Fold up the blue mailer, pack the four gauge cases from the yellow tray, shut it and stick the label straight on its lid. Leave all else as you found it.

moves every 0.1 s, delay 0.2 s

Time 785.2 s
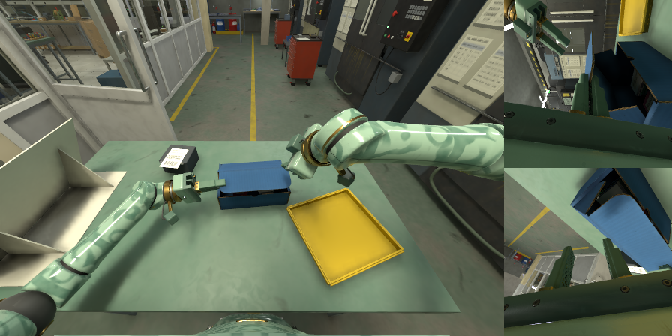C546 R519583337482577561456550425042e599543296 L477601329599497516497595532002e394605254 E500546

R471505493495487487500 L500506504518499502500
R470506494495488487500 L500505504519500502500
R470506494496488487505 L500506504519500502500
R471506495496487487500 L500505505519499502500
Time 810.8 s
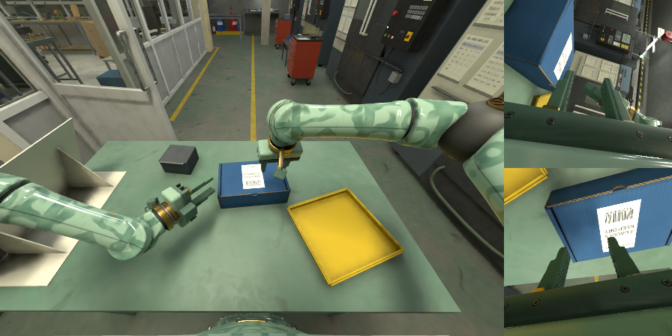C546 R519600345496596529401499489055e589539301 L466602330562513577503401513040e380545287 E500546

R542492500
R526495499
R509498500
hold
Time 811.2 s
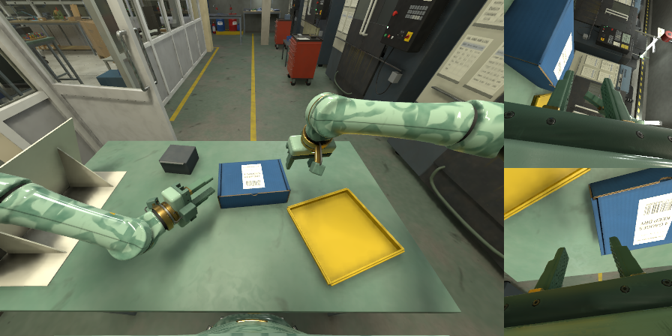C546 R537596345497595530401500489060e602538293 L466602330562513577503401513040e380545287 E500546

R499500500
R500500499
R500496499e500497499 L501496499e497500496
R500490499e500492498 L500490500e493498490
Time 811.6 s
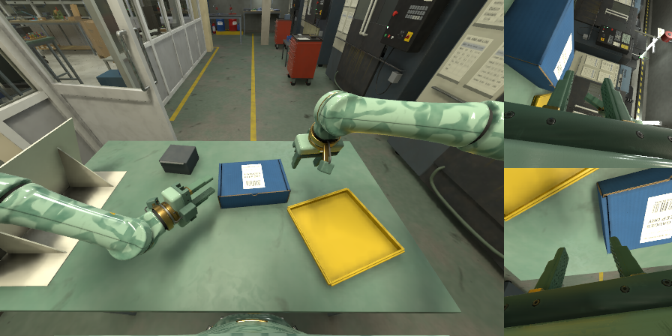C546 R538596345497596529401500489060e603538293 L466602330562513578503401514040e380545287 E500546

R500484499e499486497 L499484499e492493487
R500479499e499481496 L499479499e493488487
R500475499e498478496 L500474499e493485487
R500475499e499478496 L500474500e494484488
